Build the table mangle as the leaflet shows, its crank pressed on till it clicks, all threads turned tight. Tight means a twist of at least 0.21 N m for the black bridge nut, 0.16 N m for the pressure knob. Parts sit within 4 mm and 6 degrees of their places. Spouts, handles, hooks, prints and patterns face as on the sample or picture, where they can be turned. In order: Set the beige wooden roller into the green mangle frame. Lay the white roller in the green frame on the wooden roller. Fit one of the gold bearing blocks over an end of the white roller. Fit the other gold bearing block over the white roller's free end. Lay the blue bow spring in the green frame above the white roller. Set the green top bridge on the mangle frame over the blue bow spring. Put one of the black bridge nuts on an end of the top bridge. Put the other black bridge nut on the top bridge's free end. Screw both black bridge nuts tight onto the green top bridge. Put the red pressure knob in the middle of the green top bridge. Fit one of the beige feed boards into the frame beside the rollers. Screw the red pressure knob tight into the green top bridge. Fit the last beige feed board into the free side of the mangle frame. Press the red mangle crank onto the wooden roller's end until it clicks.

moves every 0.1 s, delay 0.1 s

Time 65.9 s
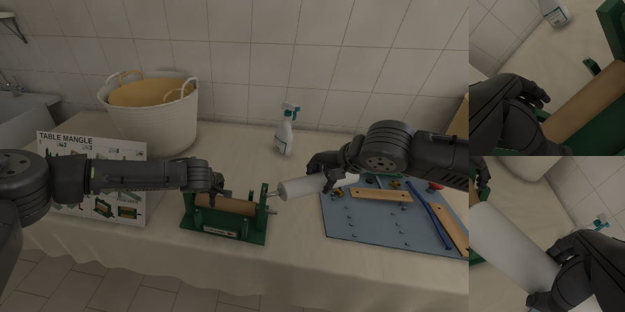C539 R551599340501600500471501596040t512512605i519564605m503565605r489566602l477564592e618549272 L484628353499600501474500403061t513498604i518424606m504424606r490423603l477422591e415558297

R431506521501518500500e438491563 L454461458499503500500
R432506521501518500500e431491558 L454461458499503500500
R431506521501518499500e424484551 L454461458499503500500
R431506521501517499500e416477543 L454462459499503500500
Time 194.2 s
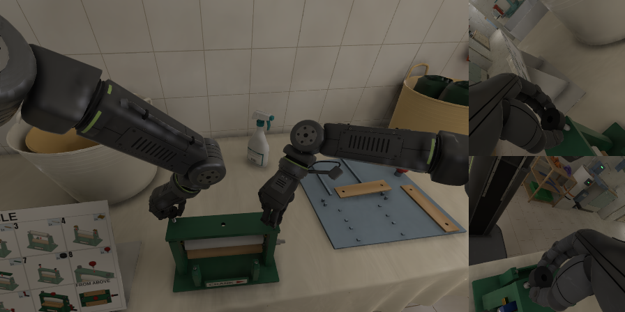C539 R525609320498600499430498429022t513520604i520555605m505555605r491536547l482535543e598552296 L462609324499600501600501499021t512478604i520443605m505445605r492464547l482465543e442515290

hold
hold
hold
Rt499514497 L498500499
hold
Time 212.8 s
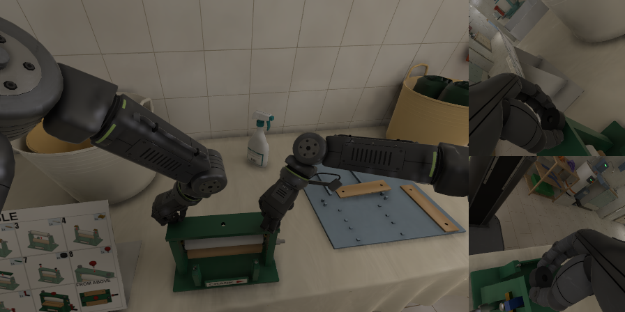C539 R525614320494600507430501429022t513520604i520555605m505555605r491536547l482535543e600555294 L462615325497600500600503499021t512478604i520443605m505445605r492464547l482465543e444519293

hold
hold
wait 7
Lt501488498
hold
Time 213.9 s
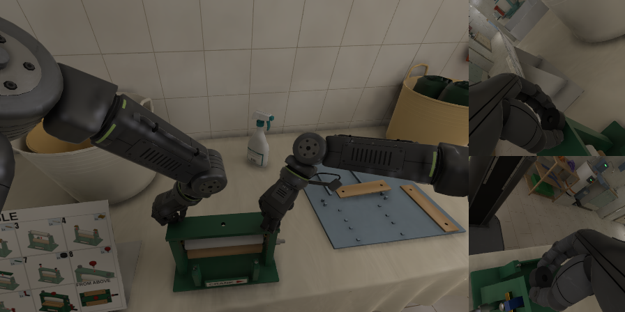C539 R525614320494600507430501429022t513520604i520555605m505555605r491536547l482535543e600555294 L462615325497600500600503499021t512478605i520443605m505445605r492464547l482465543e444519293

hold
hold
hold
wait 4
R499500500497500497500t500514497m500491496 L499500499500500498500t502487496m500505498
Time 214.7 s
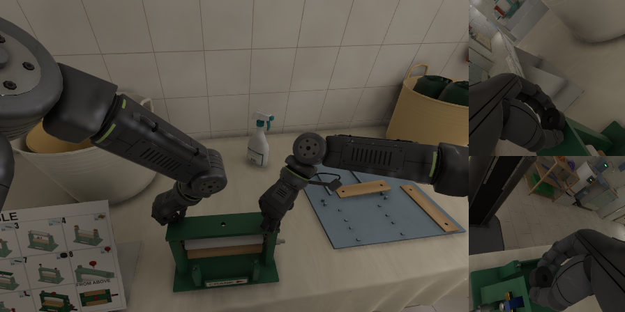C539 R525614320494600507430501429022t513520604i520555605m505555605r491536547l482535543e600555294 L462615325497600500600503499021t512478605i520443605m505445605r492464547l482465543e444519293

R498500501494504494500t501515497i499494498 L499500499499504497500i499509497
R498501501493524495500 L498500499499523497500i499510497
R499501501496546497500e519493483 L497500499499546498500e477493493
R500501500498563499500t499515496 L498500498500563499500m500504499e459497492
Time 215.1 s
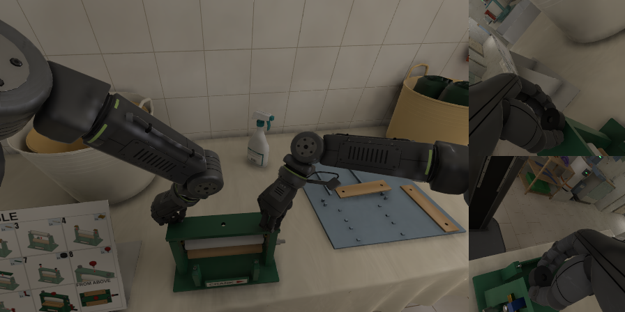C539 R525615320500600501421500439022t514520604i520555605m506554605r491536547l482535543e599555295 L462615324500600500599500486021t512479604i520444605m505446605r492464547l482465543e442518293

R500501500500570500500 L498500498500569500500e449501490
R500501501500569501500 L499501499500568500500e436511489
R500501500500566502500e518488479 L499501499500566500500e425523485
R500501499500563502500e514506485 L499501499500564499500e415537479
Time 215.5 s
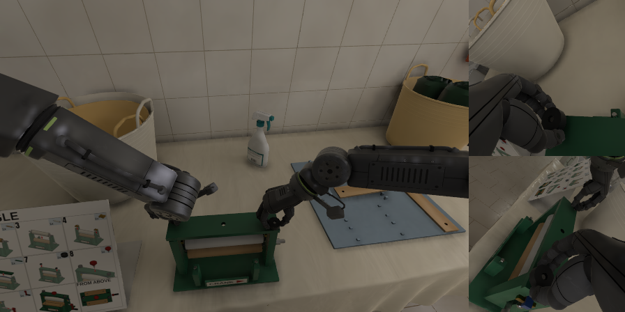C539 R525615321503600501401502510022t514521604i520556605m506556605r491536547l482535543e608550287 L461615325500600499562500421021t514478604i520443605m505446605r492464547l482465543e428517290

R500501499500564502500 L499500499500565499500e413546471
R501501499501567502500 L499500499501566499500e418551463
R501500500502571502500 L498501499501569500500t499487497e429548459
R501500500503565502500t501513497e477509526 L497500499501563500500e450538465
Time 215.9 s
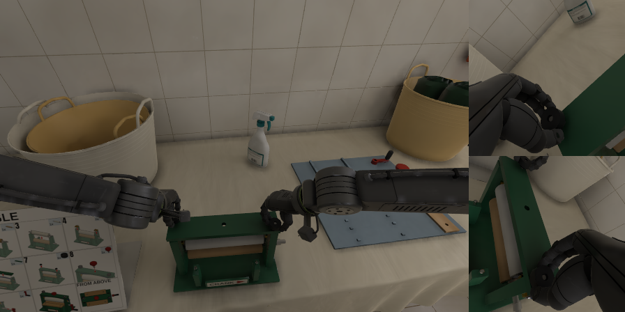C539 R525615320502600498432503574022t512521604i520555605m506556604r491536547l482535543e612552283 L462615325500600498492498400021t513477604i520443605m505445605r492464547l482465543e401530282

R501500500503549502500e475503525 L498500499501547499500
R501500499503532501500e478497520 L498500500501531499500t499490497i498512497m500506498
R501500499501521500500e483492515 L499500499501521499500
R501500499501517500500e483489513 L499500499500516499500
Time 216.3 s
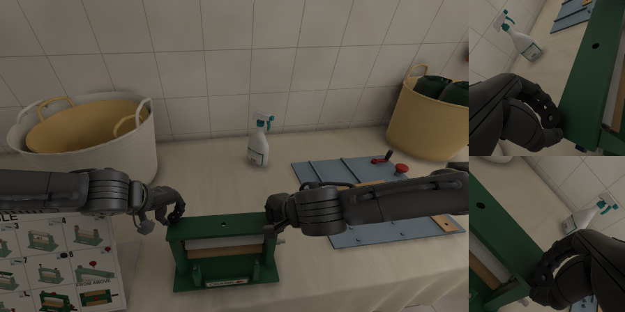C539 R525615321500600500480500598022t513520604i520555605m506555604r491536547l482535543e605553290 L461615325499600500443499418021t513476604i520442605m505444605r492464547l482465543e389539273

R501500499500516500500 L499501499500515499500
R501500498500515500500e483489511 L499501499500514500500
R500500498500515500500e482485511 L498500499500514500500e504494502
R500500498500515500500e479478512 L498500499499514500500e502498501
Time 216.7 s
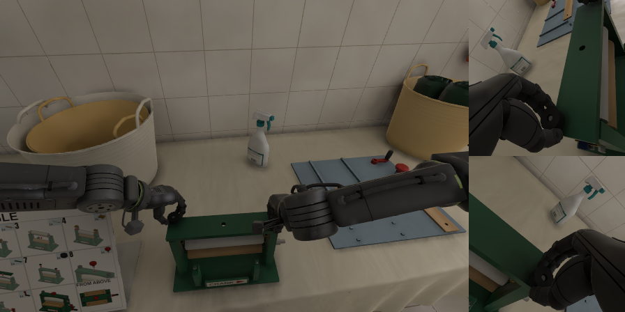C539 R525615321500600500497500600022t513520604i520555605m506555605r491536547l482535543e600550294 L461615325500600501429500429021t512476604i520442605m505444605r492464547l482465543e389537272

R500500498500515500500e475474511 L498500499499515500500
R500500498500522500500e463462513 L498501499499521500500e495518501
R500500498500532499500e446451515 L499501500500532501500e491537502
R500500498500542499500e434448513 L498501500500541500500
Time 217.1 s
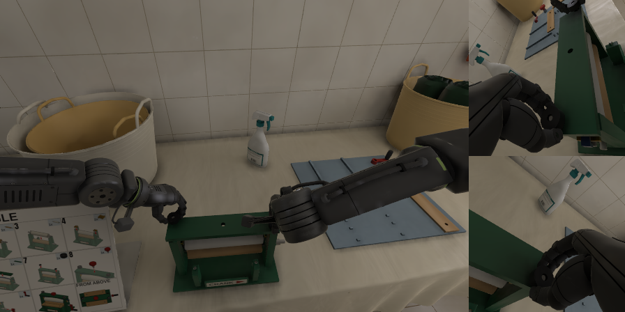C539 R525615321499600500518500598022t513520604i520555605m506555605r491536547l482535543e592541298 L461615325499600500417499445021t513477604i520442605m505445605r492464547l482465543e388537272

R500500498500552499500e426451509 L498501500499552499500
R500501498500561499500e421457504 L498500499499561499500
R500500497500568499500e422463498 L500500499499569499500
R500500497501572499500e431474495 L500500499499572498500
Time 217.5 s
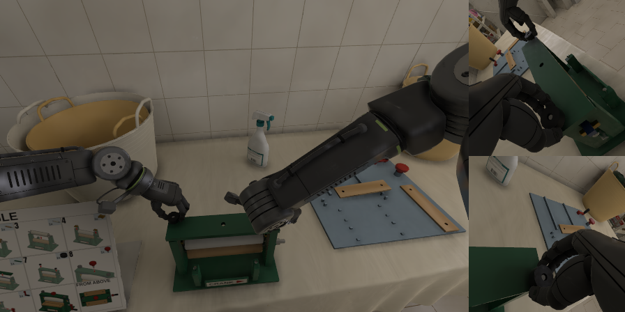C539 R525615321499600500570501571022t514520604i520555605m506555604r491536547l482535543e570525302 L461615326498600501400498501021t513475604i520441605m505444605r492464547l482465543e388549276

R499500497501559500500e452486496 L500500499498559498500
R499500498501537500500 L500500499498537499500
Rt500515496m499492497
hold
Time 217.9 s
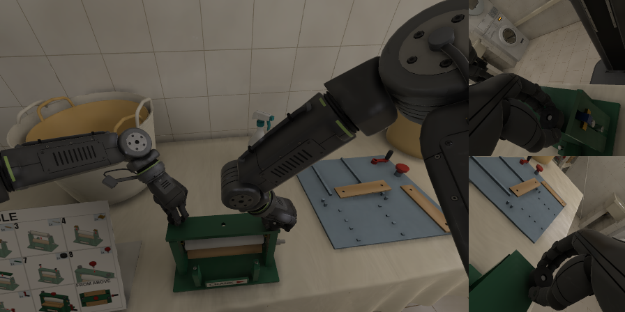C539 R525615320500600501598500519022t513520604i520555605m506554604r491536547l482535543e552518300 L462615326500600500418500558021t511476604i520441605m505443606r492464547l482465543e398554286

L498500499500501500500
hold
Lt502491498i498513496m501508497
hold
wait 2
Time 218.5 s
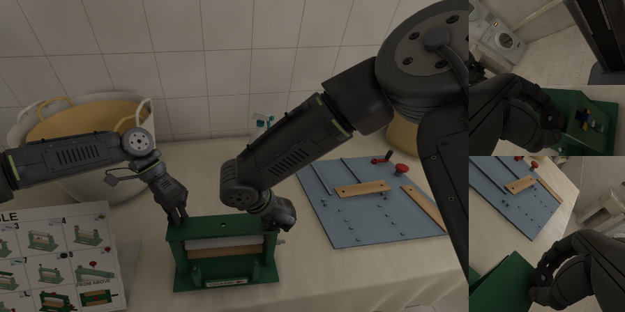C539 R525615320500600501599500516022t513520604i520555605m506554605r491536547l482535543e551518300 L462615326500600500420500560021t511476604i520442605m506444605r492464547l482465543e399554287

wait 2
L499499499500500500500
hold
Lt503490498
hold
R499500498m499492498 Li499511497m500506498
Rt500507499i499497499m500496499 L498500499t501495499i499505499m500503499
R499500498500499500500t500499500i500501500m501500500 L498500499500499500500t499500500i499500500m500499500
Rm500501500 Lt500501500i500499500
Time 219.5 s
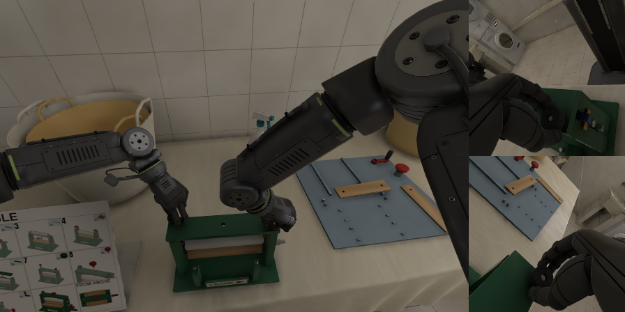C539 R525615320500600501599500516023t513520604i520555605m506555605r491536547l482535543e551518300 L462615326500600500420500560022t512477604i520441605m506443605r492464547l482465543e399554286

R498501499t500498500i500501500m500501500 L499500497t500502500i500499500m500499500
R498501500500485500500t500498500i500502500m500502500 L499500497499485500500t500503500i500499500m500499500
R499500500500463500500t500497500i500503500m500503500 L499501497499462501500t500504500i500498500m500497500e478497480
R499500499500443500500t499497500i500506500m500506500r500498502l500500502e518491494 L499500497500442501500t501506500i500495500m500494500r500501503l500502502e470490470
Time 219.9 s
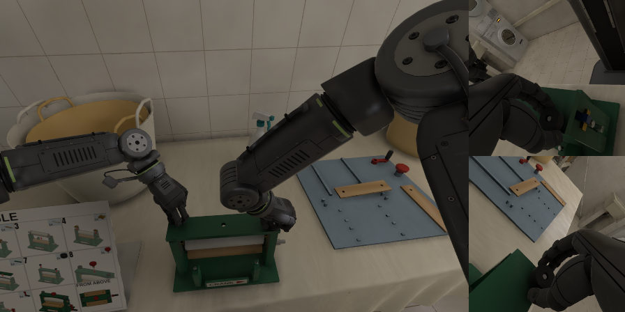C539 R525615320500600500597500525028t514518604i520558605m506558605r491536547l482535543e551518300 L462615325500600500415500553027t511479604i520439605m505441606r492464547l482465543e398554285

R500499498500433500500m500506500r500498505l501498504e532493494 L500499498500432500500i500496500m500494499l500501504
R500499497500433500500m500504500r500499504l501497504e541498494 L501498498500433499500i500499500m500497499r500503504
R501499498500439500500r500501504l500498504e552507496 L503498499501438498500m500500499r500502503l501500502
R501500499500445500500r500500504l500500502e563520497 L503498499501444498500m500501500r500502503l500500501
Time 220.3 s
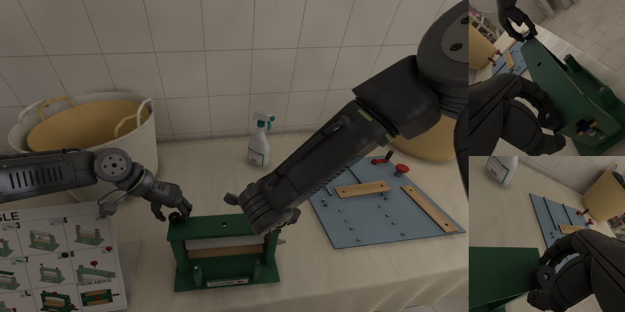C539 R525615321500600500556500583036t513515604i520564605m506564605r491534551l482533547e560515298 L461616326498600500402498482036t512484604i520436605m505435605r492466551l482466546e389550276

R501500499500448500500l500500502e572530495 L503498498501449498500r500500502l500500501e500474493
R501500499501449500500e576536490 L502498497500450498500l500500501
R501499499501449501500r500500501e576539482 L502499498500450499500r500499502l501501503
R501499499501444501500l501500501e574543474 L501498500501443499500
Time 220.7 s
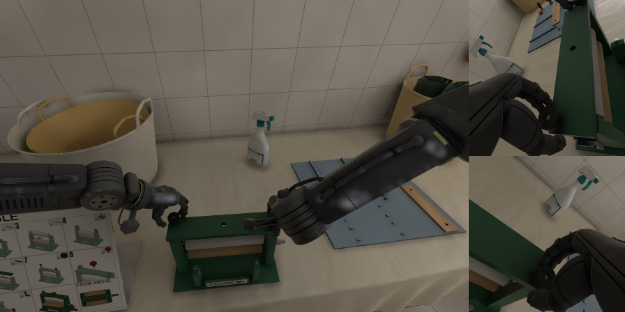C539 R525615320501600499499501600036t513515604i520564605m506564605r491534555l482533549e581522296 L461616325499600499428498430036t512485604i520436605m505436605r492467554l482467548e387541272

R502500500500438500500e568541469 L501498502502436500500
R503500500501438500500e551532471 L501497502503436500500
R503500500501441501500e529513479 L502498501503440500500e531501533
R501499500500446502500e503487491 L501498500502446500500e539488534
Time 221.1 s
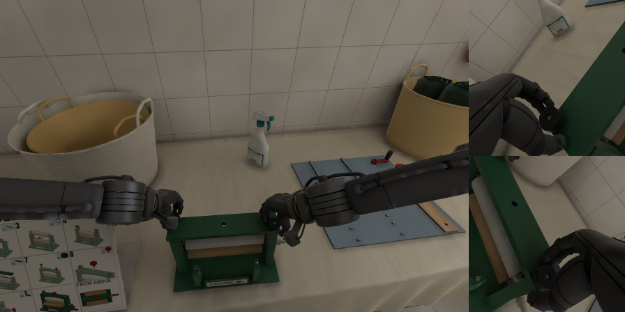C539 R525616320502600499436502577036t513515604i520564605m506564605r491534555l482533550e602535288 L462616325500600499489499401036t512485604i520436605m505436605r492466555l482468550e390544277

R499498502501453502500e493482499 L500499500501452500500e544477532
R498497504501460502500e499502502 L499499500501457501500e547472528
R498497504501463502500e510529502 L499499500500461501500e546470522
R500498501500462502500e513545503 L499499499500461501500e549468518
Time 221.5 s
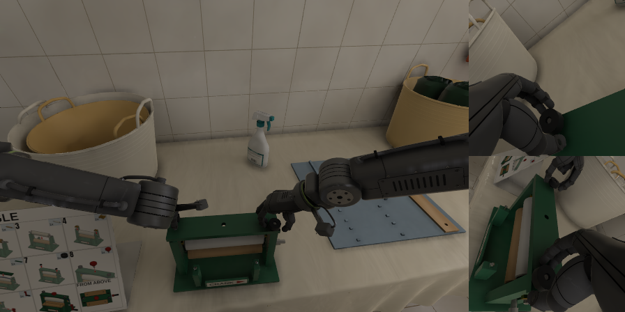C539 R525616320502600500406502534036t513515604i520564605m506564605r491534555l482533550e604532286 L462616325501600500541500409036t512485604i520436605m505436605r492466555l482468550e403539287

R501499498500452501500 L500499499500452501500e559464517
R501499498500441501500 L499499499499441501500e570462514
R499499498500432501500 L499499499499433501500e576467511
R498498498499431502500 L499498499500431501500e570475506
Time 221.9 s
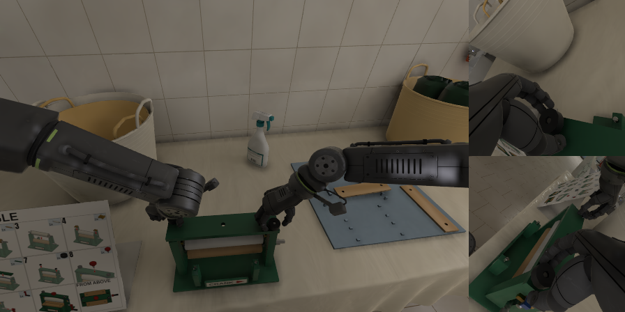C539 R525616321502600501402502479036t513515604i520564605m506564605r491534555l482533550e605545289 L461616325501600499583499445036t512485604i520436605m505436605r492466555l482468550e421528293

R497498498499448502500 L501498499501448501500
R498498498499470501500 L501498499501470500500
L501498499500488500500
hold
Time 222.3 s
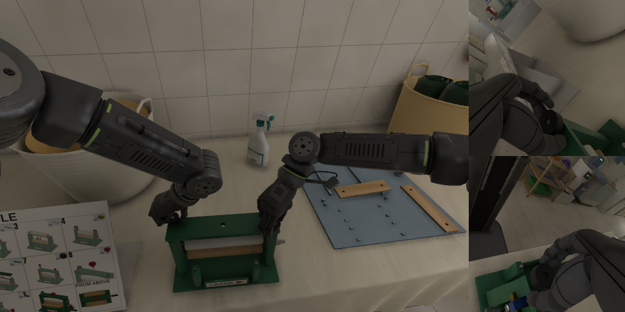C539 R525615320500600500428500431036t513515604i520564605m506564605r491534555l482533550e597550296 L461615325500600500600500496036t512485604i520436605m505436605r492466555l482468550e438521294

hold
hold
L499500499
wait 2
Rt500503500i500497500m500497500 Lt500497500i500504500m500503500
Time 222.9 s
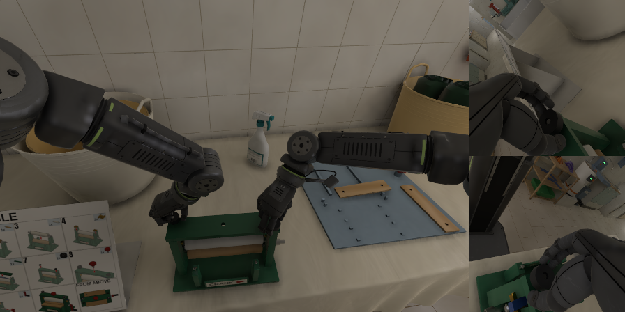C539 R525615320500600500429500430036t513515604i520564605m506564605r491534555l482533550e596550297 L462615325500600500600500498036t512485604i520436605m505436605r492466555l482468550e438522294

R499499499501501500500t500505500i500495500m500495500 L499499499500501500500t500495500i500505500m500504500
Rt500505500i500495500m500495500 Li500505500m500504500
R499500499500502500500t500504500i500495500m500495500 L500500499500502500500t500496500i500505500m500504500
R500500499500502500500t500504500i500495500m500495500 Lt500501500i500505500m500504500
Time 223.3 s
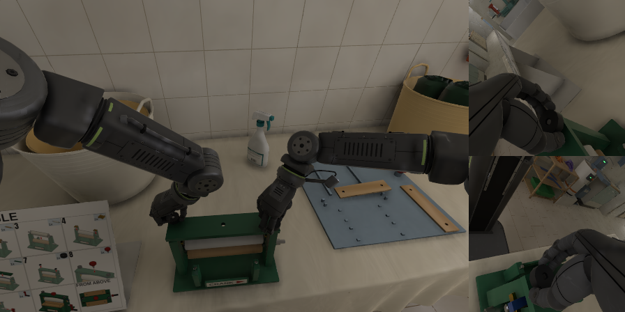C539 R525615320500600501428500430027t513519605i520559605m506559605r491534555l482533550e596550297 L462615325500600500600500497028t512481604i520441605m505440605r492466555l482468550e438522294

R500500499500506500500t500501500i500499500m500495500 L499500499500506500500i500506500m500504500
R500500499500524500500t500504499i500498499m499498499 L499500499500524500500i500501500m500504500e497491495
R500500499500546500500t501510498i499496499m499496498r500500498l500500499 L499500499500546500500t501495499i499502499m500501500
R500500499500562500500t501515496i499493498m499494497l500500498e531487471 L500499498500562500500t501490498i499504498m500501499r500500498l500499499e471490489
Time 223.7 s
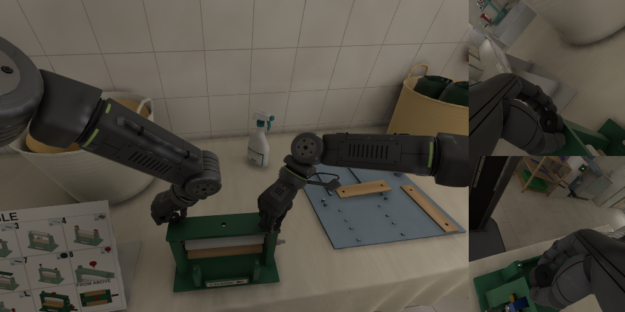C539 R525615320500600500419501442024t512521604i520557605m505557605r491534555l482533550e598550295 L462615325500600500598500482025t512483605i520445606m505444605r492466555l482468550e438521293

R500499498501569500500t502514496i499492498r500500497 L500499497500568500500t501488498i499504499m500502499l500500498
R499499498501565501500t503513497i499490498m500493498l501500498 L500499497500565499500t499488498i500504499m500503499r500500497e447505487
R498499498501557502500t504511497m500492497r500500498l501500498e507470485 L499499497500558499500t498488497i499506498m500504498l501500498e439515486
R498499497500551502500m500492498r500500498e506488490 L499499498500553499500t497487497i499507498m500505498r500500498l501500498e430528484
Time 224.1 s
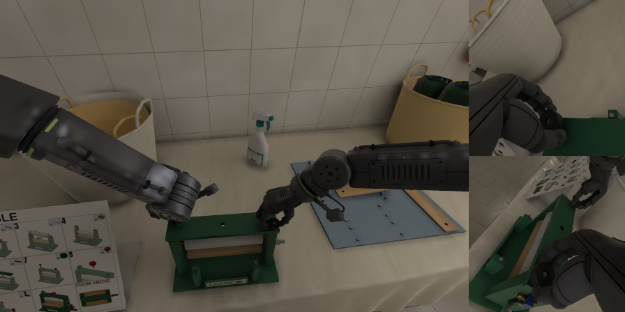C539 R525616321502600501401502512021t512524604i521558605m505557605r491534552l482533547e606544287 L462615325500600499561500421022t516479604i520445605m506444605r492466553l482467548e427518290

R498499496499552502500t503512497m500493498r500500498l500500498e510515493 L499500498501554500500i499508498r500500498e426537479
R498499497500556501500e508529499 L498499498501556500500r500500498l500500498e425544472
R499499498501563501500t505513497r500500498l500500498 L498499498501561499500r500500498l500500498e429547465
R498498499502568501500 L497500498500566499500r500500498e438545462
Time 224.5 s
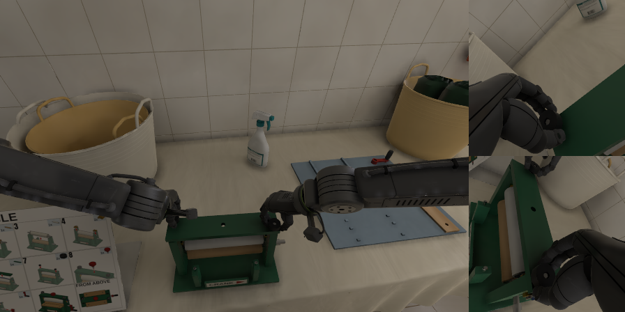C539 R525616320502600498425502566021t510523604i521557605m505556605r492534550l482533545e609544283 L462615325499600499503499400021t514479604i520446605m506444604r492466550l483467546e405528283

R498498499503566501500e468506532 L496500498501565499500e458529468
R498499499503559501500t506513496i498491497r500501499l500501499e458491536 L497500499501559499500e480507480
R498499499502552500500e450477535 L497499500501551498500m499507498r499499499l500499499e495495492
R497499499501548500500e440459532 L497499501501547498500e496507497
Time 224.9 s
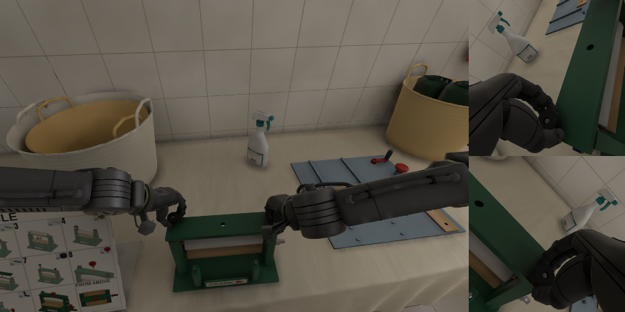C539 R525615320499600499487500599021t511522604i520556605m505556605r492534549l482534544e602547292 L462615324498600498437497423021t513478604i521445605m506443605r492467549l483467545e389538274

R498499499500548499500e429447526 L497499502501547498500e492530499
R498498499500550498500m500494498r500501499l500501499e424444518 L497500501501548498500
R498498500500555498500e422452512 L497500500500554498500
R498498500500562498500e423460506 L497499500500561498500
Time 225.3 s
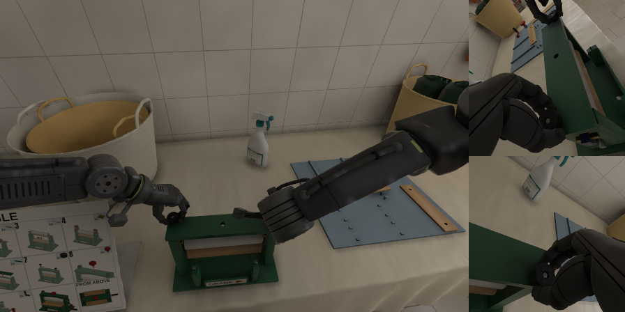C539 R525616321499600499541501591021t511523604i520557605m505556605r492535548l482535543e582533301 L461615325498600500406498466021t515478604i521445605m505444605r492466548l482466544e387544274

R499499500500568498500e423465499 L498499500499568498500
R499499500500571498500e426469493 L499500501499572498500i498510497r500499499l500499499
R498498500501560499500e445481493 L500499501499561498500
R498498500501539499500 L500499501499539498500
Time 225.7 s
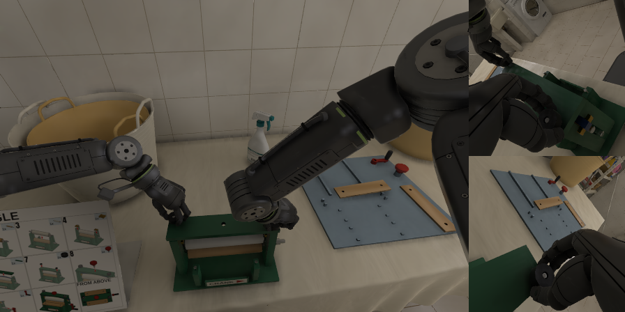C539 R525616321500600500592500539021t512522604i520556605m505555605r492535547l482535543e558520302 L462616325499600501408498539021t514477604i521444605m505442605r492465548l482466543e393553282

hold
Rt506515497r500501499
L500499500
hold
